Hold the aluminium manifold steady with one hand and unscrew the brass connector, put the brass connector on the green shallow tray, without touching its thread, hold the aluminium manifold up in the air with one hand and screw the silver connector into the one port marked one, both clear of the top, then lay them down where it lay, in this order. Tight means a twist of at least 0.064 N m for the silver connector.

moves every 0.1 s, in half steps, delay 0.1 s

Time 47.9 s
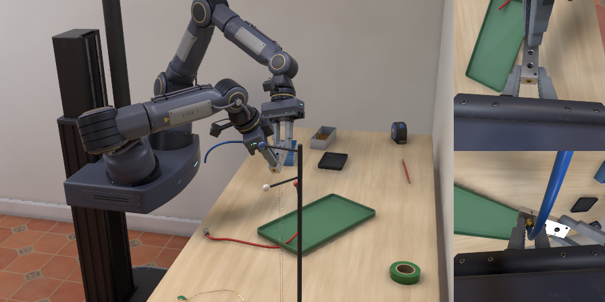C522 R523651601545585528494472596012e425608555 L530649612493584446419526552024e485567696

R500500506
hold
R498500504500502500510
R498500504500502500507
hold
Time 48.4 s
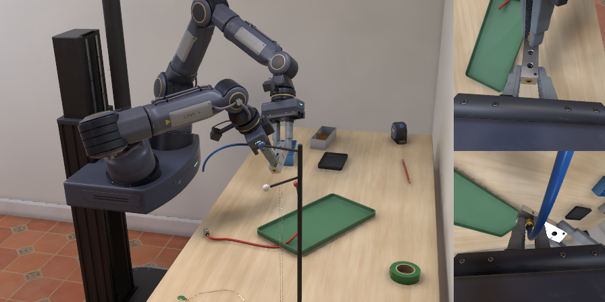C522 R523651601545585528486476596012e426611554 L530649612493584447419526552024e485567696

hold
hold
hold
hold
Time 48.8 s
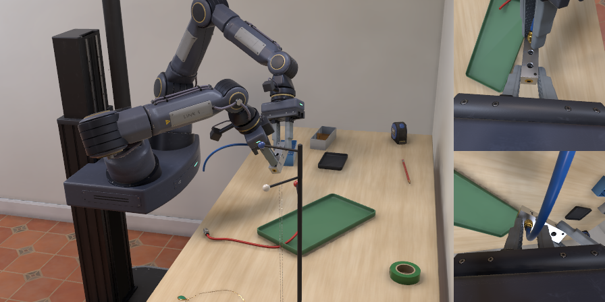C522 R523651601545585528486476596019e426610554 L530649612493584447419526552024e485567696

R500498503512524508500
R500498503531562521500
R498498501543586528500
R498498501548594530500e491462514
